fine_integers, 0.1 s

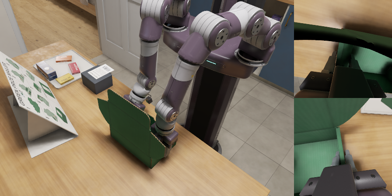R 488 -115 846, 57 -10 -82, -1 -99 11, 18. L 478 95 852, 0 -1 -100, -1 -100 1, 42. Base. Camera 930 385 1617, -56 -47 -68, -66 75 3
48792,-11478,84646,28927,295,9015,1765,47812,9508,85188,31295,-218,1,4152,0,0,0

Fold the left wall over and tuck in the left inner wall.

48643,-11569,83950,28680,397,9301,1453,47872,10015,84033,31392,-361,-87,3753,2,1,-3
